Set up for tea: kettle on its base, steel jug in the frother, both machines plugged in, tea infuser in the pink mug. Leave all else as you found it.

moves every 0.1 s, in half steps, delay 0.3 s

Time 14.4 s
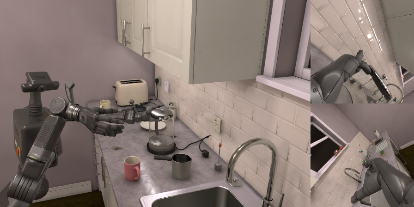C520 R471600482595513529528505404096t515488623i521606624m504606625r487607622l472604602e389655454 L511656629550482415415511448000t554400578i522450581m505450577r488452573l471452571e390674669

L496500502500500500500t501500500i500498500m500499502r500500503l500499502
Lt505502501i501493509m500493515r500494516l500495507
L497498503t508503501i502478521m500476529r499477529l499488515
Lt508503501i502472521m500470528r499475525l498481518
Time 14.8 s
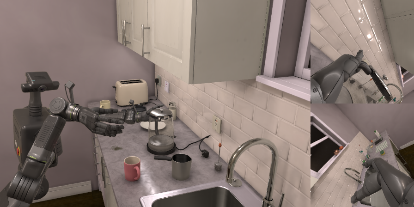C520 R471600482595513529528505404096t515488623i521606624m504606625r487607622l472604602e389655454 L511656628549481415415512448000t554400578i522450580m505450577r488452573l471452571e390674669

Lt506503501i500479513m500480514
Li499489504m500490505r499490504l498491505
Li500496501m500493502r500493502
hold
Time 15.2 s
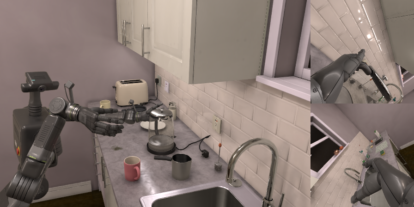C520 R470600482595513529529505404096t515488623i521606624m504606625r487607622l472604602e389655454 L510656628549482415415512448000t562403579i524426603m505425608r487430603l470437589e390674669

Li500499500
R502504507499500502500 L498500506m500499500
R513514516497498503500 L497500513
R528532532496496507500 L498502527
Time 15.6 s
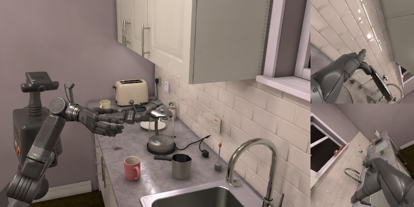C520 R470600481595513529529505404096t515488623i521606624m504606625r487607622l472604602e389655454 L511656628549482415415512448000t564405580i523420605m505416611r487422605l468432591e390674669

R545548546492492512500 L497502537
R557562557491492516500 L497502550
R560570562490490518500 L494502559502500501500
R561572563491490516500e539492507 L482498561506500500500
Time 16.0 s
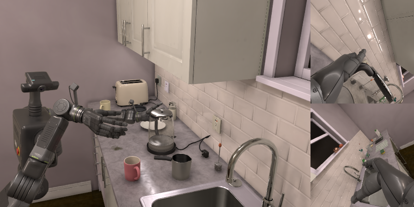C520 R474605485594517530530505405096t515488623i521606624m504606625r487607622l472604602e390655454 L510657631549482415415512448000t564405580i523420605m505416611r487422605l468432591e390673670

R561572563491490516500e546496508 L463494552511500502500
R561570563490490518500 L446488541517500504500
R561570563488490516500 L434484528522500505500
R560570562490492515500 L430484514522500508500
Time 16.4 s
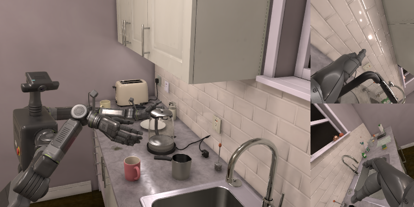C520 R487619497589529535536502407096t515488623i521606624m504606625r487607622l472604602e396653455 L508658642550484415415513448000t564405580i523420605m505416611r487422605l468432591e388670674

R561572561491492516500 L427484505521498510500
R563572562490490518500 L426486500519498514500
R563572562490490518500 L427488495518500516500
R561572563490490518500 L430486492518500516500
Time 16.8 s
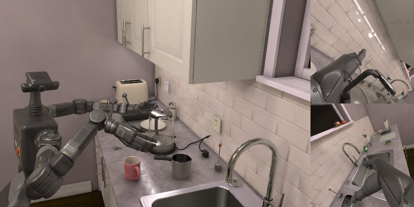C520 R499635510583542538542500409096t515488623i521606624m504606625r487607622l472604602e407651458 L496656647551498414415515450000t564405580i523420605m505416611r487422605l468432591e376665688

R561572563490490518500 L434488491517500514500
R563570562491490516500 L441488492515498513500
R560568559490492515500 L450490491512500510500
R555564555491492513500 L455488491511500509500
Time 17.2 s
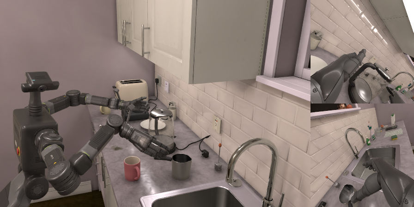C520 R512650522574555540548500412096t515488623i521606624m504606625r487607622l472604602e421652464 L482655646551514415414513450000t564405580i523420605m505416611r487422605l468432591e364654698

R546552548492494512500 L465490491509500508500
R534538537495496509500 L472490492508500507500
R522526527496496507500 L480494496506500505500
R510514513 L486494498
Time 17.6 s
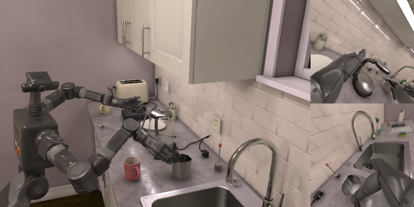C520 R523663533566564541553500415096t515488623i521606624m504606625r487607622l472604602e435658473 L474654645551523417414511450000t564405580i523420605m505416611r487422605l468432591e356642701

R503504505
hold
hold
hold
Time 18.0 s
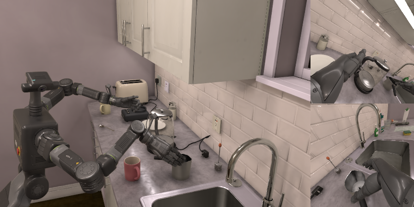C520 R528670538561568541555500417096t515488623i521606624m504606625r487607622l472604602e441662479 L470653644550529418414509450000t564405580i523420605m505416611r487422605l468432591e353635700

hold
L497498500
R494492500 L498500499
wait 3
R505510504
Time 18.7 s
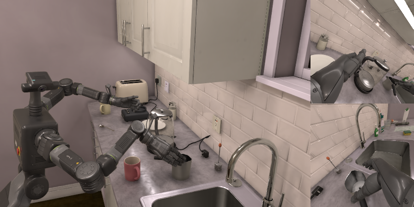C520 R529670538561568541555500417096t515488623i521606624m504606625r487607622l472604602e441662479 L470653644550529418414509450000t564405580i523420605m505416611r487422605l468432591e353635700

R513522509
R521534513
R524536515500498500500
R521534515e511504512
